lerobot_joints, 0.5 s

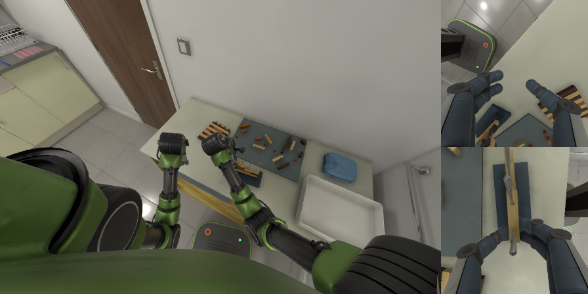R joints -45 16 102 -42 -102 -150, 461 20 120, -7 -34 -94, -99 14 3, 12, tips 0 -15 146, 12 14 146, -12 13 146. L joints 4 -7 140 -12 -94 -166, 414 269 155, 0 0 -100, 92 39 0, 35, tips 0 27 146, 12 -25 147, -12 -26 147. Torso joints 678. Base. Camera 101 17 800, 53 11 -84, 21 -98 0
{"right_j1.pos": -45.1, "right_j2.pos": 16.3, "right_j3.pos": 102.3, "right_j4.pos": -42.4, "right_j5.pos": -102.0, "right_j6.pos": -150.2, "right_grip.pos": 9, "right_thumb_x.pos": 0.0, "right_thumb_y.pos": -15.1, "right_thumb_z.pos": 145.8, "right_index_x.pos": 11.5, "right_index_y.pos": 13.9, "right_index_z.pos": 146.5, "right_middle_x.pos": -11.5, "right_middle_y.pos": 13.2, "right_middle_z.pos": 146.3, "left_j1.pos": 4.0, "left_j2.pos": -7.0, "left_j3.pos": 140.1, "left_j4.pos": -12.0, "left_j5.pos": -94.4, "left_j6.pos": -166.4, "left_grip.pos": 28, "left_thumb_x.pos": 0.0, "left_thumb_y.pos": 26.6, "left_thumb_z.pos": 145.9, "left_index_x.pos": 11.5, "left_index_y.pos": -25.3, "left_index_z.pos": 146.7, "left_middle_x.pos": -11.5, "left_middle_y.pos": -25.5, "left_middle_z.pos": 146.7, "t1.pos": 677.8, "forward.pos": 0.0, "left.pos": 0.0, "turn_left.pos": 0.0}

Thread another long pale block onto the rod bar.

{"right_j1.pos": -43.4, "right_j2.pos": 14.1, "right_j3.pos": 104.8, "right_j4.pos": -38.0, "right_j5.pos": -99.3, "right_j6.pos": -147.5, "right_grip.pos": 0, "right_thumb_x.pos": 0.0, "right_thumb_y.pos": -10.3, "right_thumb_z.pos": 144.2, "right_index_x.pos": 11.5, "right_index_y.pos": 10.0, "right_index_z.pos": 145.3, "right_middle_x.pos": -11.5, "right_middle_y.pos": 9.9, "right_middle_z.pos": 145.2, "left_j1.pos": 4.0, "left_j2.pos": -7.0, "left_j3.pos": 140.2, "left_j4.pos": -12.1, "left_j5.pos": -94.4, "left_j6.pos": -166.4, "left_grip.pos": 28, "left_thumb_x.pos": 0.0, "left_thumb_y.pos": 27.3, "left_thumb_z.pos": 145.9, "left_index_x.pos": 11.5, "left_index_y.pos": -25.0, "left_index_z.pos": 146.6, "left_middle_x.pos": -11.5, "left_middle_y.pos": -25.6, "left_middle_z.pos": 146.7, "t1.pos": 677.9, "forward.pos": -0.1, "left.pos": 0.0, "turn_left.pos": 0.0}
